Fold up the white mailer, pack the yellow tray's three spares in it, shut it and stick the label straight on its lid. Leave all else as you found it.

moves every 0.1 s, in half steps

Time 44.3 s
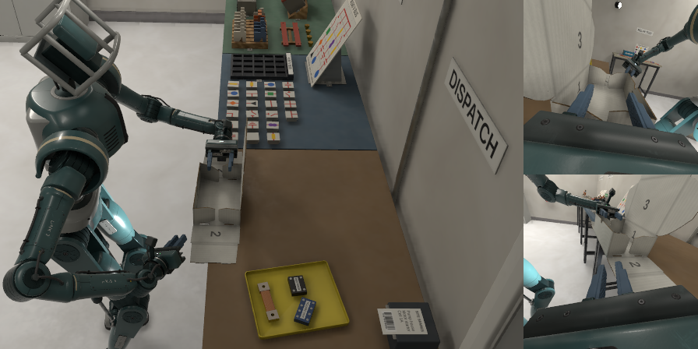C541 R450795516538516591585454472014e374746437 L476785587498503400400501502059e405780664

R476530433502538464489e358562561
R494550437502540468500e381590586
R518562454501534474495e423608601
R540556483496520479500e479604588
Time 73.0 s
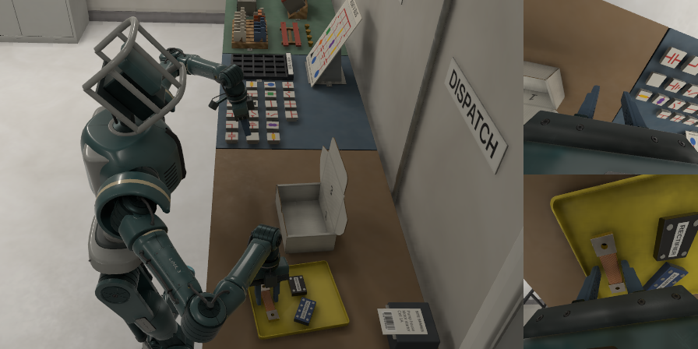C541 R515803466505598480597500523038e477741411 L499763613526597502491500600040e432728662

R500500500
R500500500500500500493
hold
R500500500500500500493
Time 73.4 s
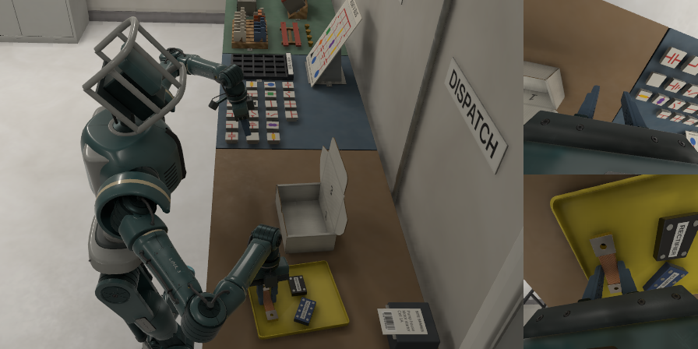C541 R515803466505598480597500523026e477741411 L499763613526597502491500600040e432728662

hold
hold
R500492500500500500504
R500458500
R502418502500496500500
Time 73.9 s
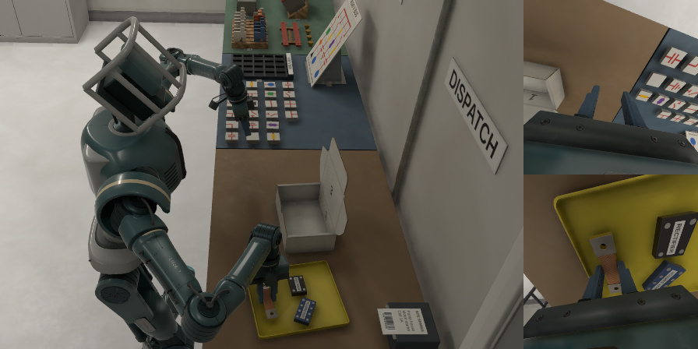C541 R515799466505598480597500523025e477740411 L499763613526597502491500600040e432728662

R502404502500480500500
R505410507500462500500
R514430523500454500500
R524454545500452500500
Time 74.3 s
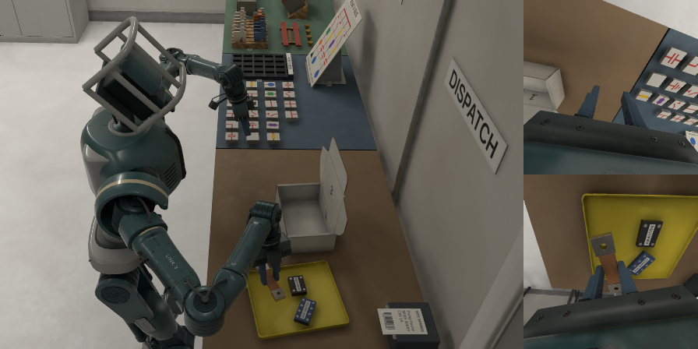C541 R517780468510598482589500546025e479733411 L499763613526597502491500600040e432728662

R536474566500450500500
R543488579500452500500e557494556
R544494585500452500500
R544496587500452498500
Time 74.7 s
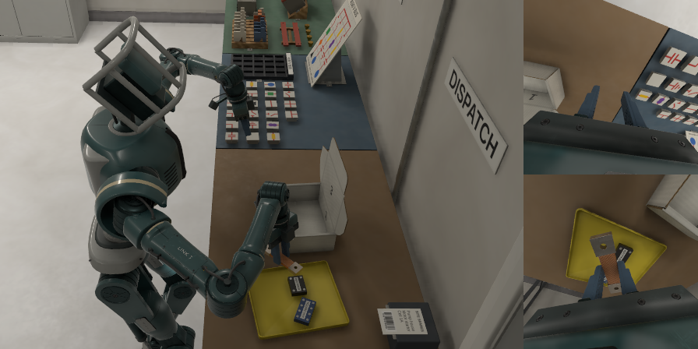C541 R526776484515598486565501576025e491732422 L499763613526597502491500600040e432728662

R542496584500452498500
R542496584502452500500
R544498585502452500500
R542500584502452498500
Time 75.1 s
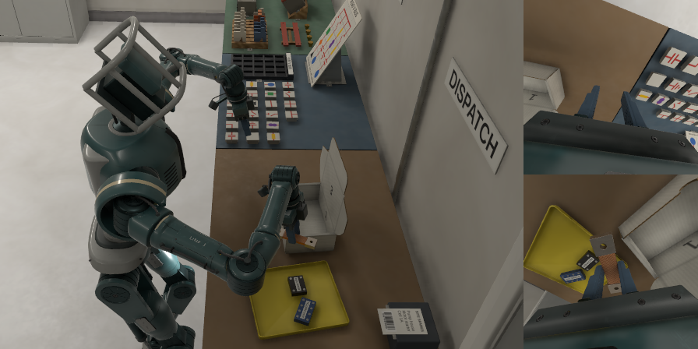C541 R536776503519598493533500594025e501732437 L499763613526597502491500600040e432728662

R542502584500452498500
R542504584500452500500
R541516574502458500500
R535526558502468498500
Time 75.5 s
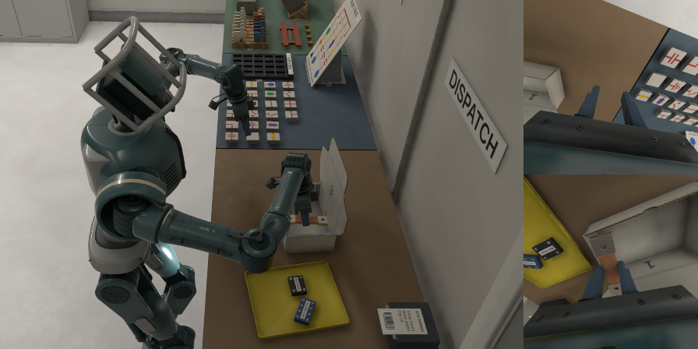C541 R545777521520598500499500600025e506732452 L499764613526597502491500600040e432728662

R521522530500482498500
hold
hold
hold
